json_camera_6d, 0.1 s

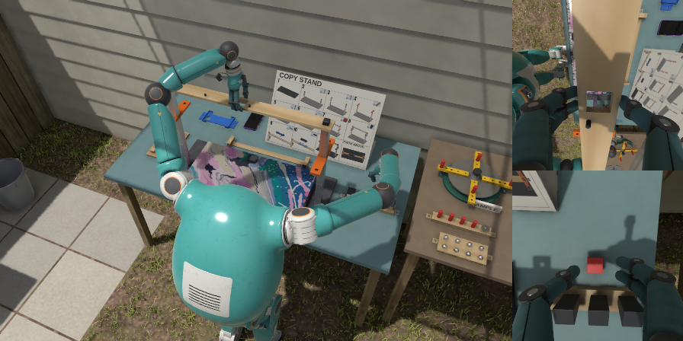R 576 51 2001, 12 46 88, 94 22 -25, 51, tips 0 -35 146, 12 34 147, -12 34 146. L -56 -269 1735, 18 68 71, 40 -71 58, 52, tips 0 37 145, 12 -32 146, -12 -32 146. Base. Camera 2346, -4 -66 -75
{"right": {"position": [0.576, 0.051, 2.001], "rotation": [0.307, -0.862, 0.403, 0.944, 0.220, -0.247], "gripper": 0.051, "thumb": [0.000, -0.035, 0.146], "index": [0.012, 0.034, 0.147], "middle": [-0.012, 0.034, 0.146]}, "left": {"position": [-0.056, -0.269, 1.735], "rotation": [-0.902, -0.179, 0.394, 0.396, -0.710, 0.583], "gripper": 0.052, "thumb": [0.000, 0.037, 0.145], "index": [0.012, -0.032, 0.146], "middle": [-0.012, -0.032, 0.146]}, "base": [0.000, 0.000, 0.000]}

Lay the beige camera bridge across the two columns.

{"right": {"position": [0.576, 0.051, 2.002], "rotation": [0.306, -0.862, 0.403, 0.944, 0.220, -0.247], "gripper": 0.051, "thumb": [0.000, -0.035, 0.146], "index": [0.012, 0.034, 0.147], "middle": [-0.012, 0.034, 0.146]}, "left": {"position": [-0.056, -0.268, 1.736], "rotation": [-0.902, -0.180, 0.392, 0.395, -0.709, 0.583], "gripper": 0.037, "thumb": [0.000, 0.029, 0.144], "index": [0.012, -0.026, 0.145], "middle": [-0.012, -0.026, 0.145]}, "base": [0.000, 0.000, 0.000]}
